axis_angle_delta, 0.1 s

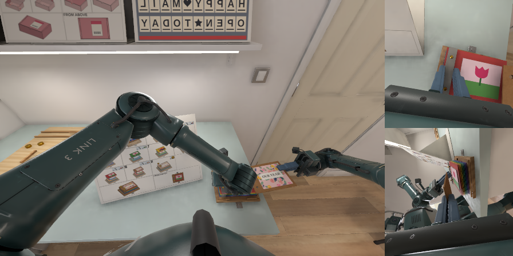R 439 -331 100, -19 97 -15, 2 -15 -99, 2. L 401 -96 65, 49 6 -87, 10 -99 -1, 18. Base. Head 4 39. Camera 115 6 556, 78 5 -63, 7 -100 0

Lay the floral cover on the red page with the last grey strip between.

right position: 0.0 0.0 0.0; gripper: 0.0
left position: 0.0 0.0 0.0; gripper: 3.3
head: 0.0 -0.1
